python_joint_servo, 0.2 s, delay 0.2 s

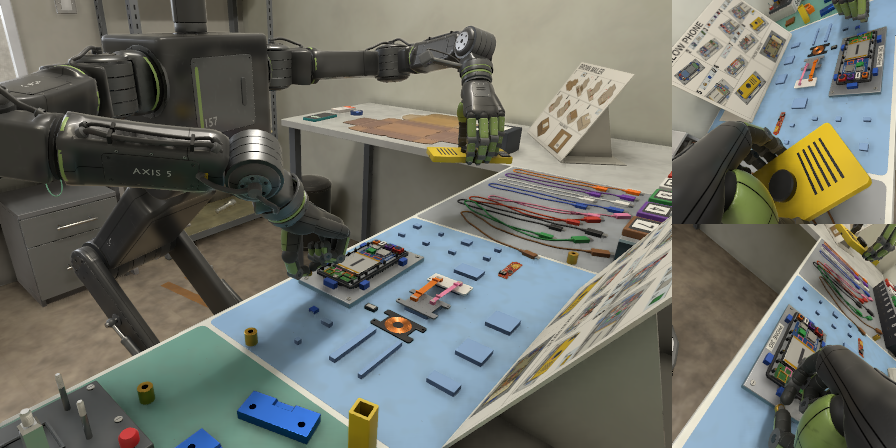R joints 90 62 -99 106 113 -52 -46, 435 -196 38, 0 0 -100, 18 98 0, 0, tips 17 36 107, 19 56 108, 7 44 66, -10 41 59, -21 41 53. L joints 89 56 -78 89 106 -68 -26, 525 229 145, -2 -1 -100, -53 85 0, 67, tips 15 -7 124, 21 -90 125, 4 -90 125, -12 -90 121, -27 -85 109. Torso joints 326. Base. Camera 784 -699 388, -48 78 -40, 85 52 1
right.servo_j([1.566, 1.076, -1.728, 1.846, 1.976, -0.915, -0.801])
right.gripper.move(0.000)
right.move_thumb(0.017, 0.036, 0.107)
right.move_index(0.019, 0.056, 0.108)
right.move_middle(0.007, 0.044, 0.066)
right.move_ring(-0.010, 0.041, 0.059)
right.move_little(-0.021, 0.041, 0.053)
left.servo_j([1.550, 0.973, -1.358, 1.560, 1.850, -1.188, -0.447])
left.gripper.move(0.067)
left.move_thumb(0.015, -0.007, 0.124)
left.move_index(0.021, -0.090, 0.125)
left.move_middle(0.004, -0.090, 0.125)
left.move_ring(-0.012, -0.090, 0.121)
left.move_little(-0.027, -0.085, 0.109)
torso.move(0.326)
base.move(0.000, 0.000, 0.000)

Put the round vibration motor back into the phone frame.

right.servo_j([1.556, 0.960, -1.730, 1.856, 1.895, -0.858, -0.656])
right.move_thumb(0.018, 0.040, 0.105)
right.move_index(0.020, 0.052, 0.106)
right.move_middle(0.007, 0.045, 0.065)
right.move_ring(-0.010, 0.041, 0.058)
right.move_little(-0.022, 0.042, 0.052)
left.servo_j([1.551, 0.974, -1.357, 1.561, 1.850, -1.189, -0.445])
left.gripper.move(0.052)
left.move_thumb(0.021, -0.068, 0.100)
left.move_index(0.021, -0.053, 0.119)
left.move_middle(0.004, -0.069, 0.122)
left.move_ring(-0.011, -0.080, 0.121)
